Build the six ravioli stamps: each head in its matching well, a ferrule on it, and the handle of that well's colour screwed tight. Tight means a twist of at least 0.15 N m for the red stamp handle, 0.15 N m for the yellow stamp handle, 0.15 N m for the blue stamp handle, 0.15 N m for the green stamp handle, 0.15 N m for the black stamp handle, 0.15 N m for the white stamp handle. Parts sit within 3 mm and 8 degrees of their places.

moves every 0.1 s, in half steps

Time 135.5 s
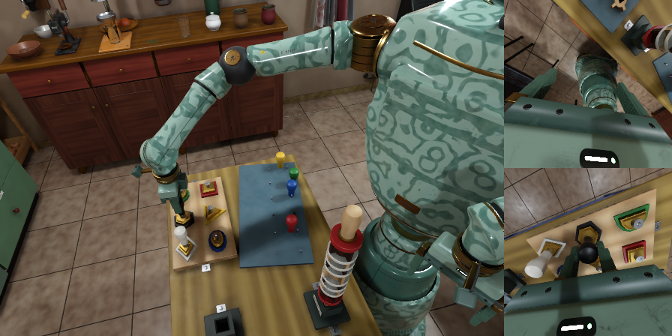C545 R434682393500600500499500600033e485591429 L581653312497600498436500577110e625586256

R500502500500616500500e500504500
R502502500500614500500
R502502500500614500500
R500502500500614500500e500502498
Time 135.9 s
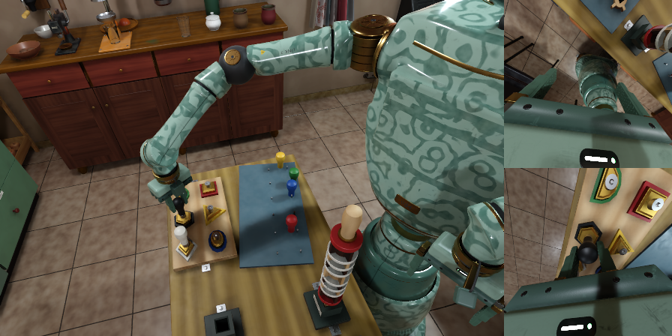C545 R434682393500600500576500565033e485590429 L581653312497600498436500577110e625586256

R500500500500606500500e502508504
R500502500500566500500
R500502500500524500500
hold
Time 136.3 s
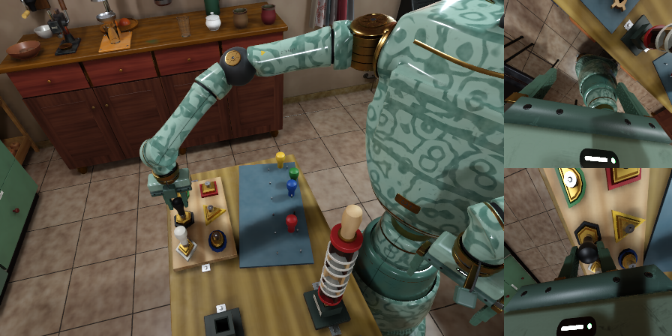C545 R434682393500600500598500518033e485591429 L581653312497600498436500577110e625586256

hold
R500502500500500500513
hold
hold
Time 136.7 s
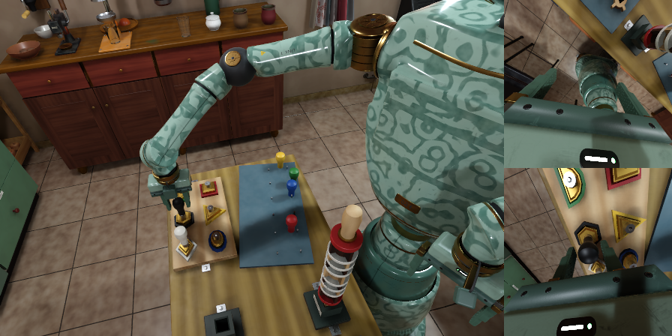C545 R434682393500600500598500518046e485591429 L581653312497600498436500577110e625586256

hold
R502498500500490500500
R502498500500450500500
R502498502498408500500
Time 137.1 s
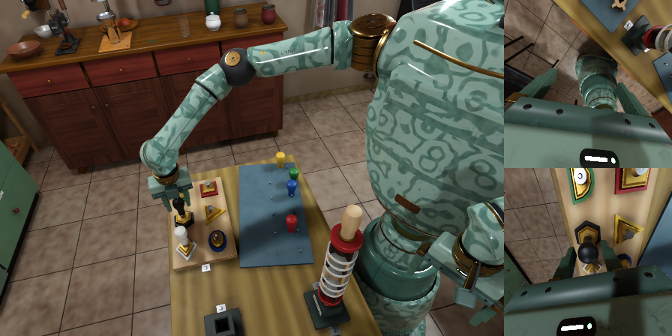C545 R434682393500600500594500534046e485592430 L581653312497600498436500577110e625586256

R500498502498388500500
R500498502500384500500
R500498502500386500500e500506504
R502500502500386500500
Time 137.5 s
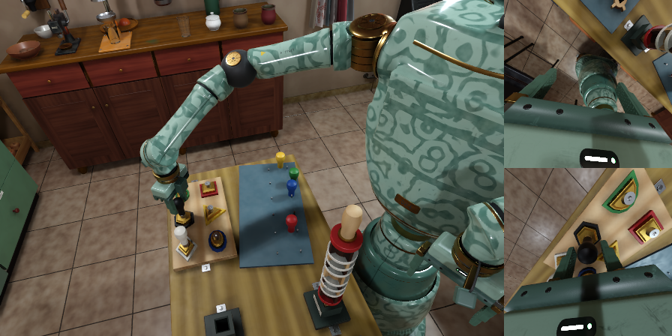C545 R434682393500600500525500597046e485594432 L581653312497600498436500577110e625586256

R502498500500384500500
R502498500500386500500
R502500502500384500500e500506502
R500500502500386500500
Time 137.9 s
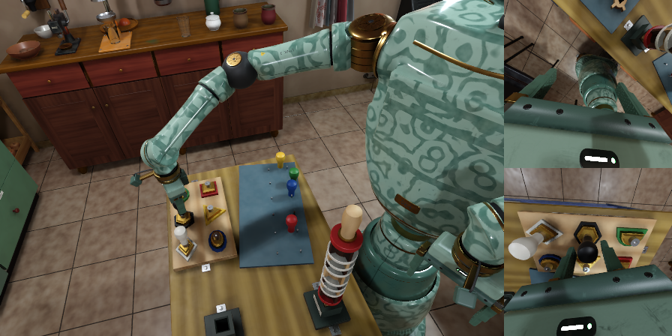C545 R434682393500600500450500587046e486596433 L581653312497600498436500577110e625586256

R500498500500386500500
R500500500500386500500
R500500500500386500500
R502500502500386500500e500502502
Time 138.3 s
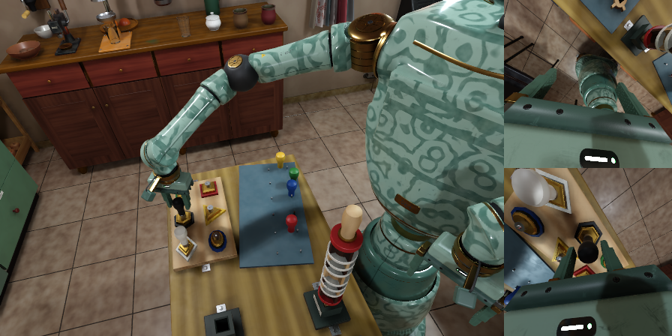C545 R434682393500600500400500506046e486598434 L581653312497600498436500577110e625586256

R502498502500384500500
R500498500500386500500
R500500500500386500500
R500500500500384500500
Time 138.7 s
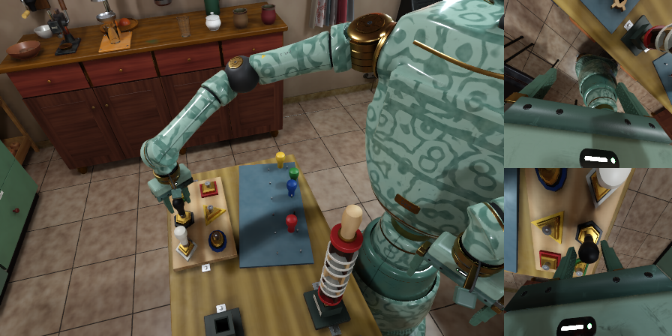C545 R434682393500600500431500427046e487599434 L581653312497600498436500577110e625586256

R500498500500386500500e500502502
R502500502500384500500
R500500502500386498500
R500500500500394498460
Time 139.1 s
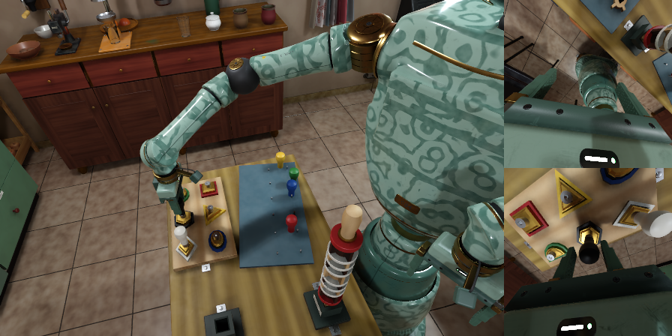C545 R434682393500600500501500400046e487601435 L581653312497600498436500577110e625586256

R500498500498434500460
R502498502498476500460
R502498500500496500490
R500500500500510500490
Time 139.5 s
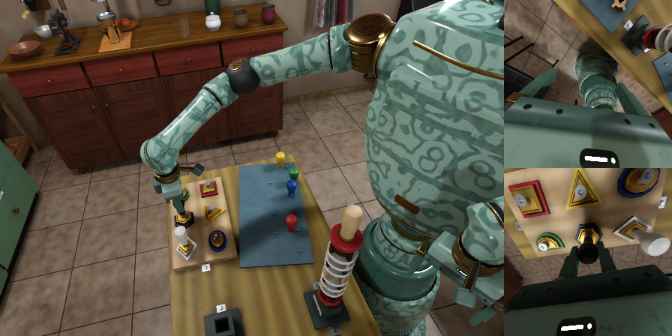C545 R434682393500600500531500405033e487601435 L581653312497600498436500577110e625586256

R500500500500552500490e498492496
R500500500500594500500
R500500500500612500500
R500500500502616502500
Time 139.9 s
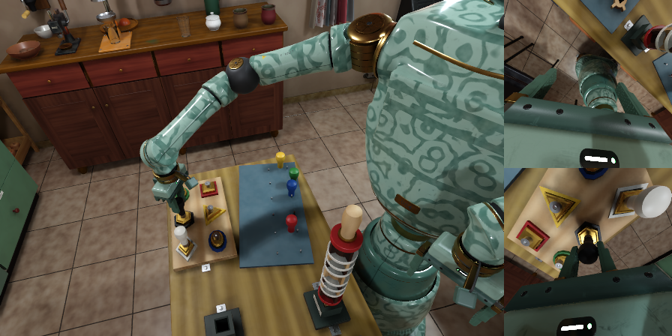C545 R434682393500600500462500408033e487600434 L581653312497600498436500577110e625586256

R500500502502618502500
R500500502500618500500e498490498
R500500502500616500500
R500500502502618500500
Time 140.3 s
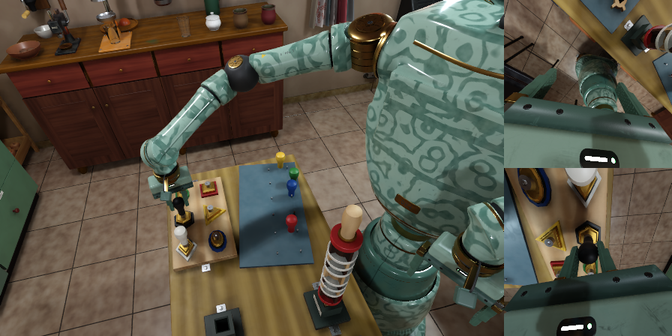C545 R434682393500600500404500472033e487598434 L581653312497600498436500577110e625586256

R500500500502618500500
R500502500500618500500e498490496
R500502500500618502500
R500502502502616502500
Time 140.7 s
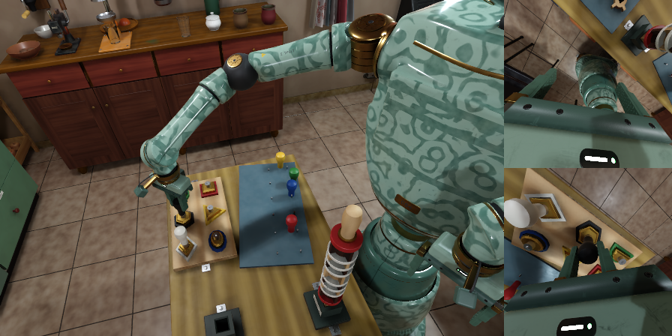C545 R434682393500600500413500549033e486597433 L581653312497600498436500577110e625586256

R500502502502616500500
R500500502500616500500e495490494
R500500502502616502500
R500500502502618502500
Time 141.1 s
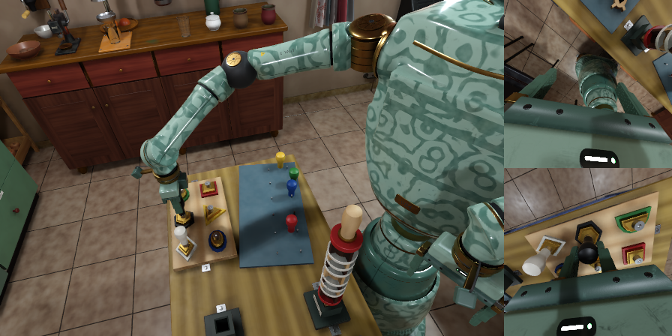C545 R434682393500600499494501600033e486595433 L581653312497600498436500577110e625586256

R500500502502616500500
R500500502502616500500
R502500502502618500500e497488490
R502500502502618500500
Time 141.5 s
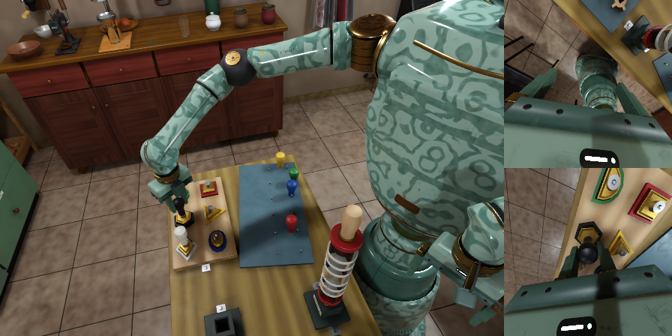C545 R434682393499600499574501567033e485593432 L581653312497600498436500577110e625586256

R502500502502616500500
R502500502502608498500
R502500502500568498500
hold
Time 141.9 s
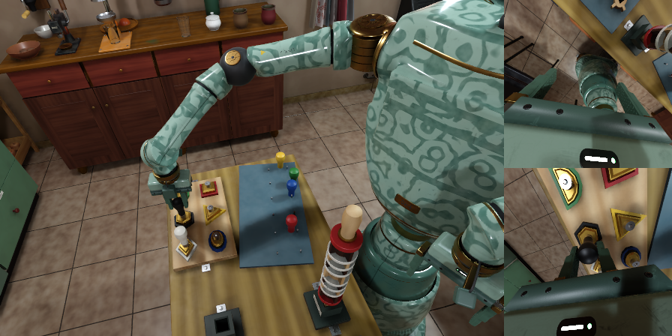C545 R434682393499600500599501510033e485592431 L581653312497600498436500577110e625586256

hold
hold
R502500500502500498513
hold
hold
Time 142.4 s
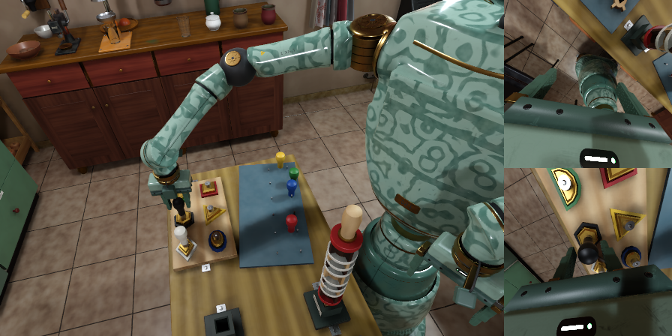C545 R434683393500600500600500510046e485592430 L581653312497600498436500577110e625586256

R502498500
R502498500498474500500e498494500
R502498500498426500500
R500498500500394500500
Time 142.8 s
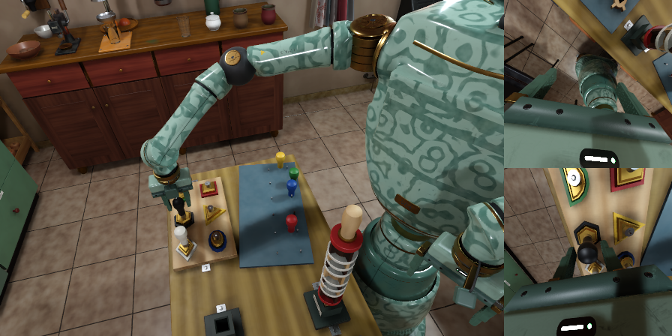C545 R434683393500600500597500526046e485592431 L581653312497600498436500577110e625586256

R500498502500384500500
R500498502500382500500
R500500502500382500500
R502500502500384500500e500504502
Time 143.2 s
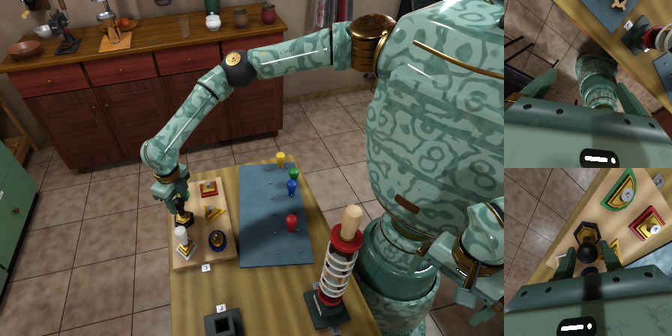C545 R434682393500600500531500595046e486595432 L581653312497600498436500577110e625586256

R500498500500384500500
R500498500500382500500
R502500502500382498500
R500500500500382498500
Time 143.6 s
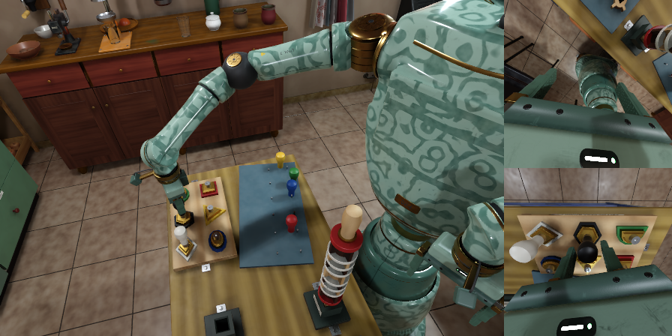C545 R434682393500600500445500583046e486596433 L581653312497600498436500577110e625586256

R500500500500384500500e500504500
R502498500498384500500
R502498500498382500500
R500500502500382500500
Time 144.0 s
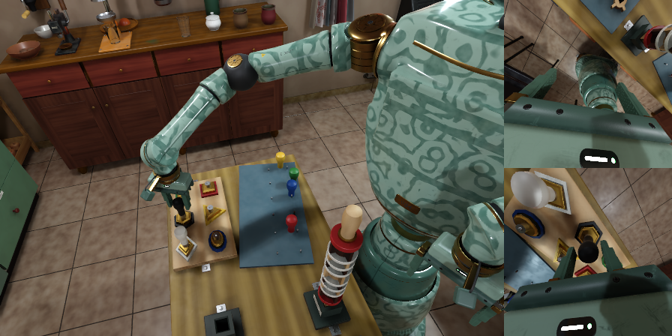C545 R434682393500600500400500509046e486598434 L581653312497600498436500577110e625586256

R500500502500382500500
R500498500500382500500e500502500
R500498500500382500500
R500498500498382500500
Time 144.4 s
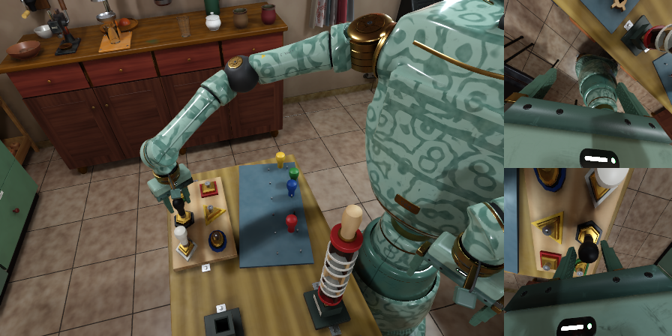C545 R434682393500600500423500436046e487599434 L581653312497600498436500577110e625586256

R500500502498382500500
R500500502500384500500
R502500500500384500500e500502500
R502500500500410500460
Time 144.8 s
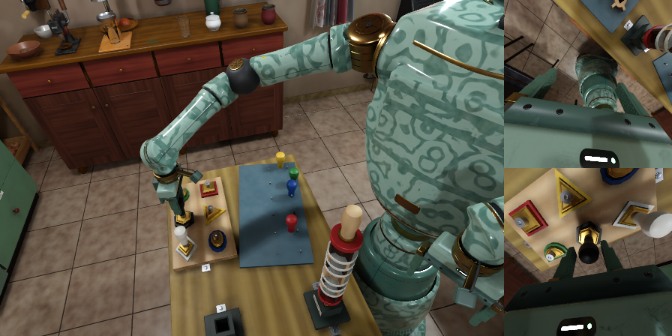C545 R434682393500600500513500401046e487601435 L581653312497600498436500577110e625586256

R500498500500456500460
R500498500500488500466
hold
R500500500500528500500
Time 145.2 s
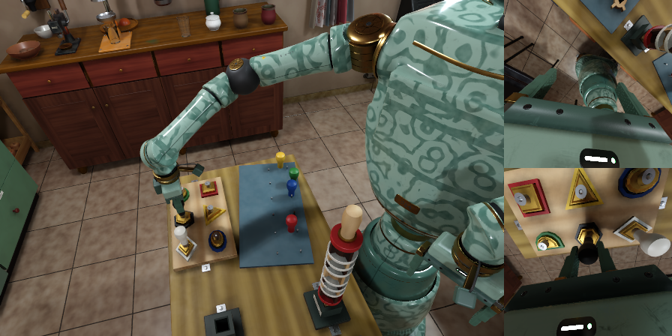C545 R434682393500600500532500405033e487601435 L581653312497600498436500577110e625586256

R500500500500576500500
R502500502500608502500
R500500502500616502500e498490500
R500500502500616500500
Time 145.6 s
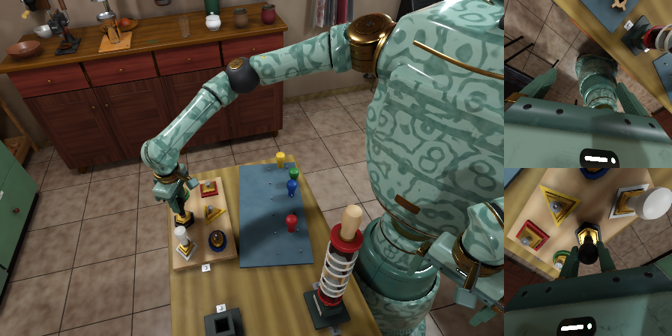C545 R434682393500600500473500404033e487600435 L581653312497600498436500577110e625586256

R500500500502618500500
R500500502502618500500
R500500502500618500500e496490498
R500500502502616502500
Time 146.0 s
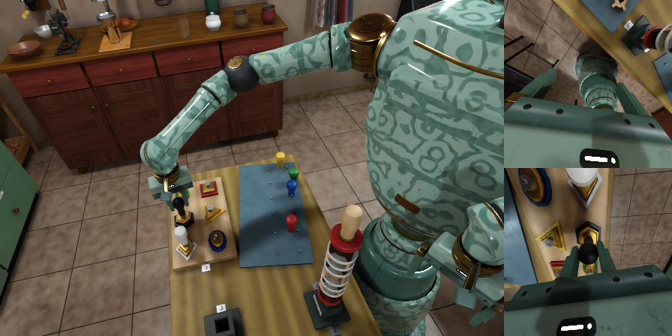C545 R434682393500600499404500471033e487598434 L581653312497600498436500577110e625586256

R500500502502618500500
R500502502502616500500
R500502502502616500500
R500502502502616502500e498488496
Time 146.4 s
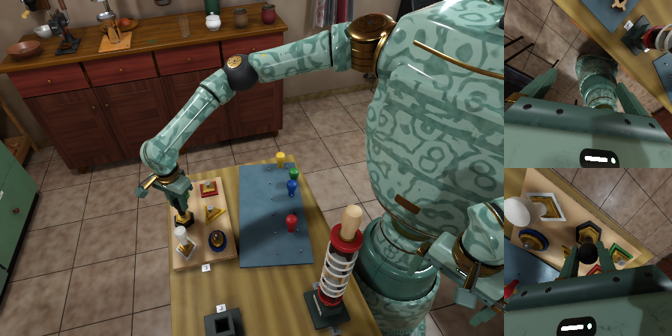C545 R434682393500600500412500547033e486597433 L581653312497600498436500577110e625586256

R500502502502618502500
R500500502502618500500
R500502502502618500500
R502500502502616500500e497490492
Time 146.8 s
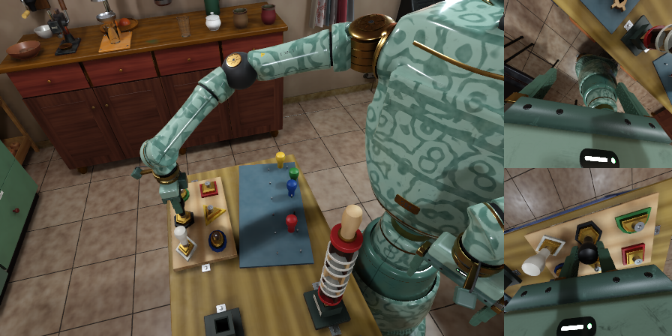C545 R434682393500600499493501600033e486596432 L581653312497600498436500577110e625586256

R502500502502616500500
R502500502502618500500
R502500502502616500500
R502500502502616500500e495490488
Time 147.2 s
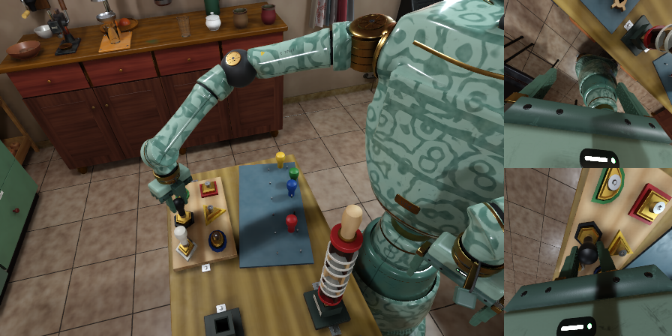C545 R434683393500600499574501568033e485594432 L581653312497600498436500577110e625586256

R502500502502616500500
R502500502502590500500
R502500502502544498500
hold
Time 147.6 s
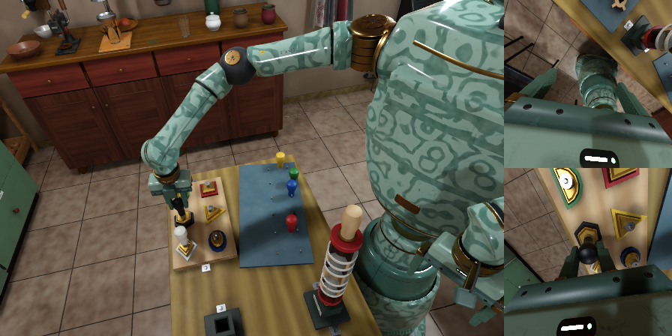C545 R434683393499600499599501513033e485592431 L581653312497600498436500577110e625586256

hold
R502500500502500500514
hold
R502498500
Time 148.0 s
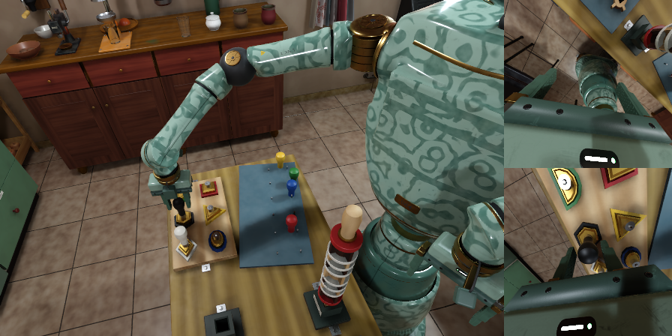C545 R434683393499600500599501511047e485592430 L581653312497600498436500577110e625586256

hold
R500498500500492500500
R500498500498450500500
R502500500498406498500e500506502
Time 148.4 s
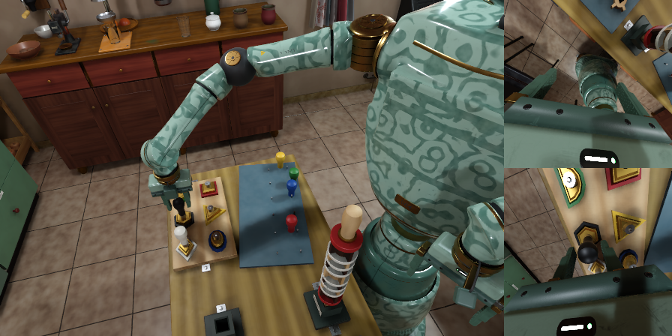C545 R434683393500600500596500527047e485592431 L581653312497600498436500577110e625586256

R500500502500386498500
R500498502500384500500
R502498502500384500500
R502500500500382500500
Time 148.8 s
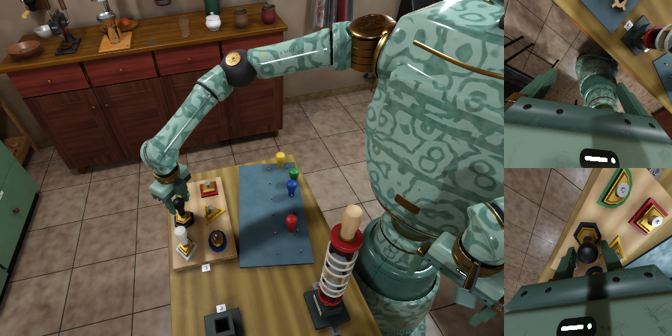C545 R434682393500600500541500591047e485594432 L581653312497600498436500577110e625586256

R500500500500382500500e502504502
R500498502500384500500
R500498500498384500500
R502500500500382500500
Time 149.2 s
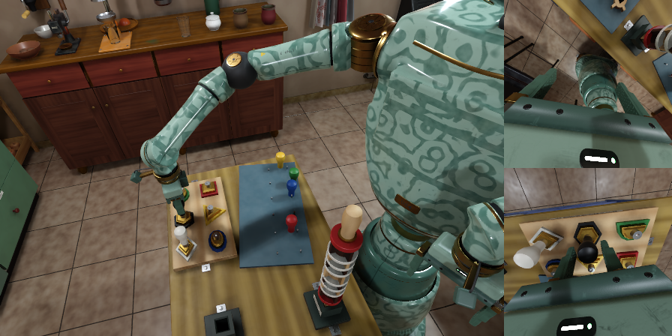C545 R434682393500600500465500594047e486596433 L581653312497600498436500577110e625586256

R500498500500382500500
R500498500500382500500e500504500
R500500502500384500500
R502500500500384500500
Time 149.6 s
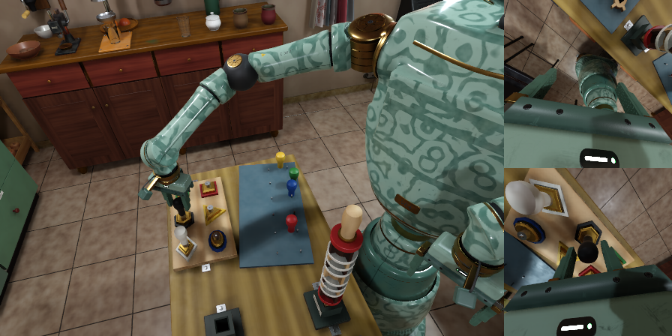C545 R434682393500600500402500520047e486597434 L581653312497600498436500577110e625586256

R502500502500384500500
R500498500500382500500
R500500502500382500500e500502500
R500500500500384500500
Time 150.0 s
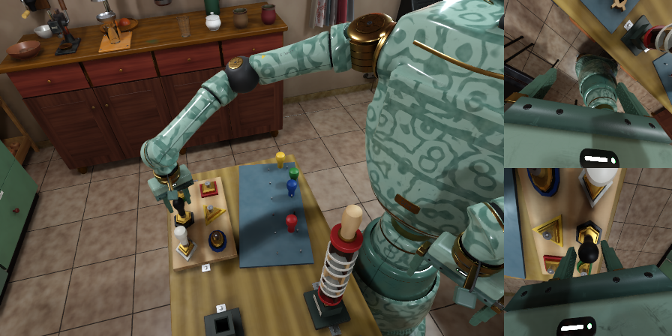C545 R434683393500600500423500436047e487599434 L581653312497600498436500577110e625586256

R500498500500384500500
R502498502500382498500
R500500502500382498500
R500500500498392500460e500502502
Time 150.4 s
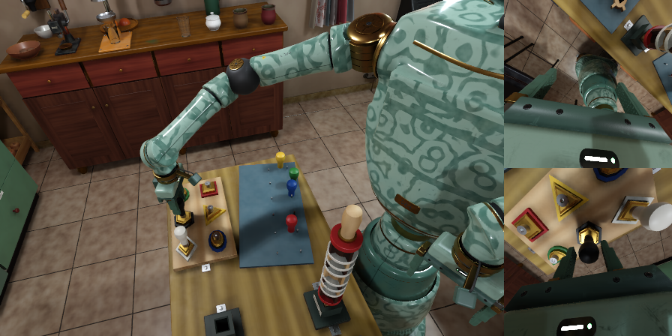C545 R434682393500600500502500400047e487601434 L581653312497600498436500577110e625586256

R502500500498434500460
R500498500500478500460
R500500500500496500490
R500498500500508500490
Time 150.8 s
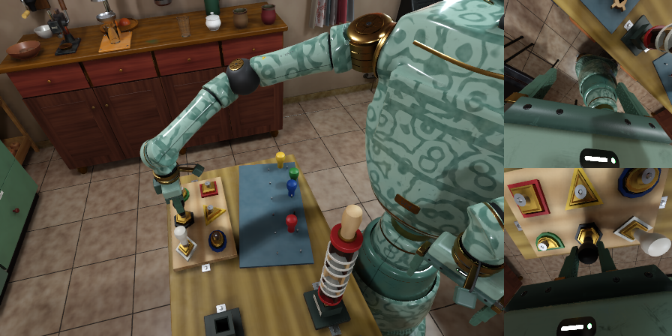C545 R434682393500600500532500405033e487601434 L581653312497600498436500577110e625586256

R500500500500550500490
R500500500500594502500
R502500502500614502500
R500500502500616500500
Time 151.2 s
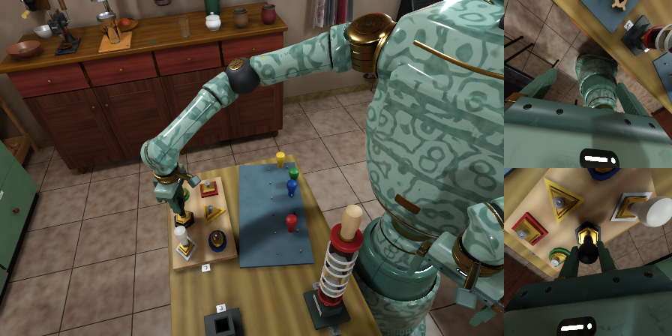C545 R434682393500600500473500404033e487601435 L581653312497600498436500577110e625586256

R500500502500618500500e496490496
R500500502502618500500
R500500502502618500500
R500500502502616500500
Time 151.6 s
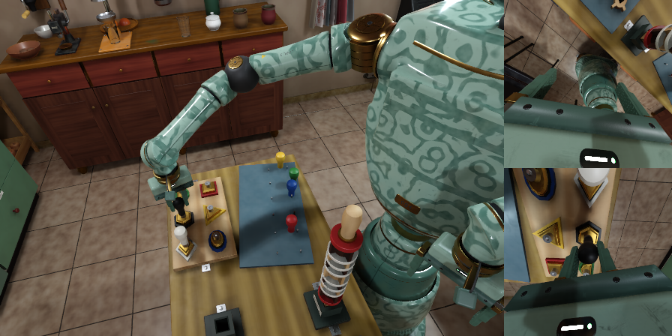C545 R434682393500600500408500461033e487599434 L581653312497600498436500577110e625586256

R502500502502618500500e497490494
R502502502500618500500
R502502500500616500500
R500502500500618500500
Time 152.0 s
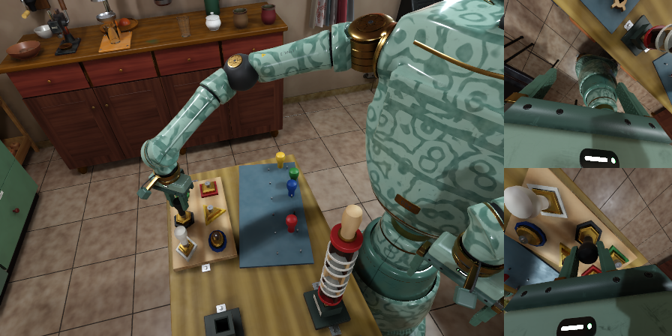C545 R434682393500600500412500547033e486597434 L581653312497600498436500577110e625586256

R500502500500618500500e497490494
R500502502500618500500
R500502502502616500500
R500500502502616500500
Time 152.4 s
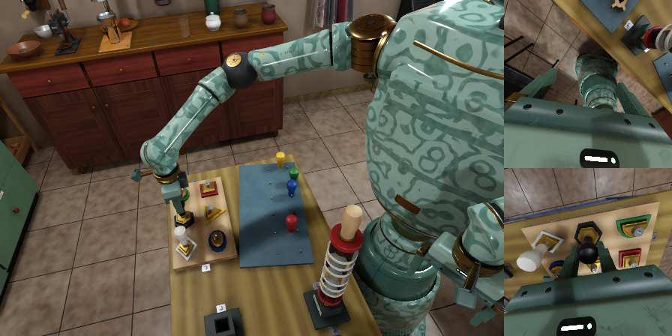C545 R434683393500600499482501598033e486596432 L581653312497600498436500577110e625586256

R500500502502616502500e497488494
R500500502502618502500
R502500502502616500500
R502500502502618500500
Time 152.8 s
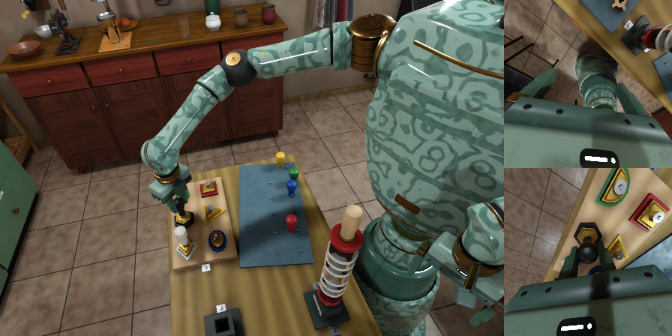C545 R434683393500600500565500576033e485594432 L581653312497600498436500577110e625586256

R500500502502620500500e497488490
R500500502500612500500
R500500502500572500500
R500500500500528500490
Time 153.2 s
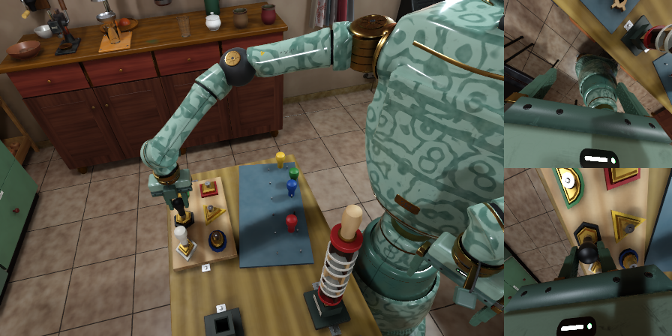C545 R434683393500600500599500514034e485592430 L581653312497600498436500577110e625586256

R502500500500508500490
R502500500500502500490
hold
hold
hold
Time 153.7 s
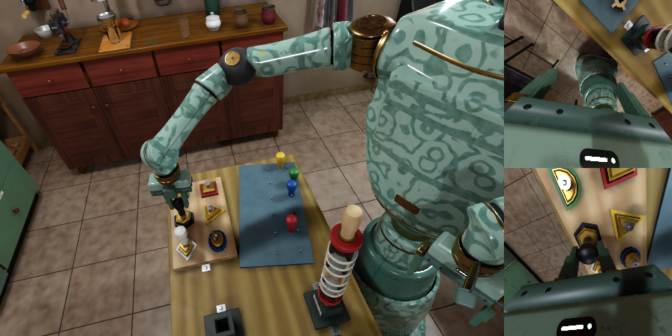C545 R434683393500600500599500511033e485592430 L581653312497600498436500577110e625586256

R500500500500500500513
hold
hold
hold
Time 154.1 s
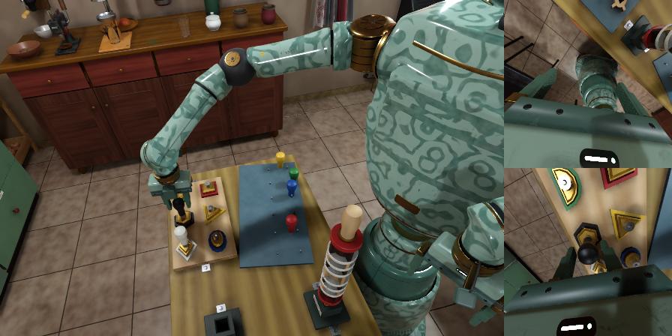C545 R434683393500600500599500511046e485592430 L581653312497600498436500577110e625586256

R502498500498474500500
R502496500498428500500
R500498500500396500500
R500498502500386500500e502504504
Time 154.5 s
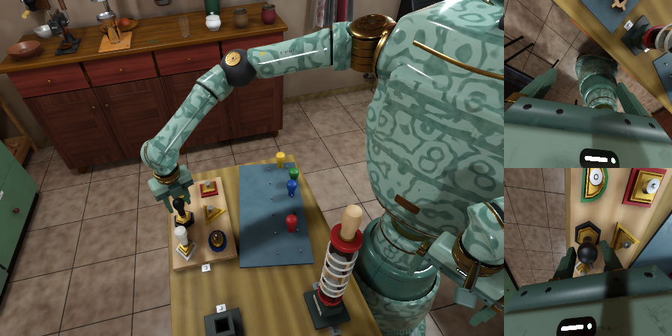C545 R434683393500600500577500564046e485593431 L581653312497600498436500577110e625586256

R500498500500386500500
R500498500500386500500
R502500502500410500460
R500500502500456500460
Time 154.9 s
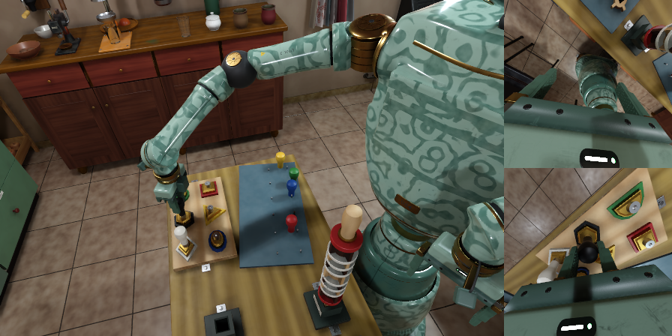C545 R434682393500600500515500599033e486595432 L581653312497600498436500577110e625586256

R500500500500490500465
R502500500500500500500
R502500500500528500500
R500502500500574500500
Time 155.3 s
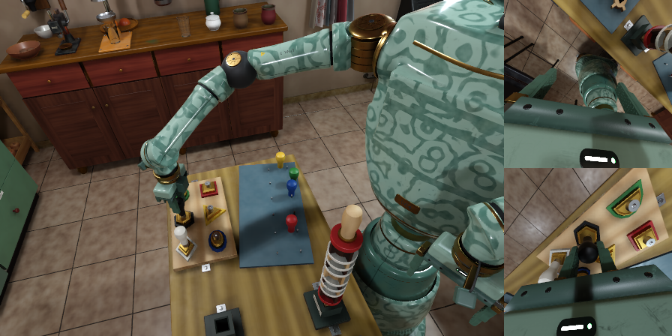C545 R434683393500600500529500596034e486595432 L581653312497600498436500577110e625586256

R500502500500606500500e497490490
R500502500500616500500
R500502500500620500500
R500500500500622502500
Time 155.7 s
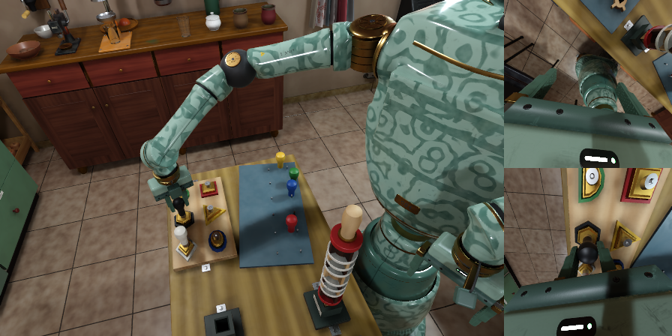C545 R434683393500600500586499550034e485593431 L581653312497600498436500577110e625586256

R500500500500592502500
R500500502500544500500
R500500502500514500500
hold
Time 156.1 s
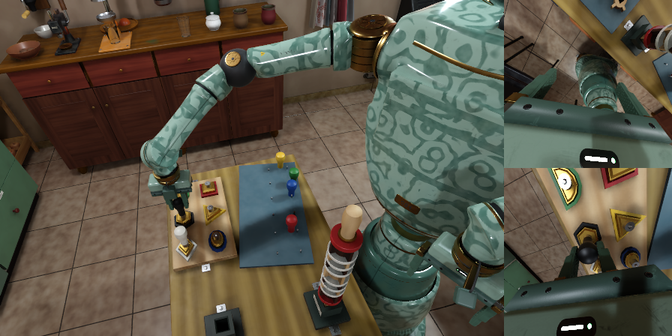C545 R434683393500600500599500512033e485593430 L581653312497600498436500577110e625586256

hold
R500500500500502500517
hold
hold
R502498500
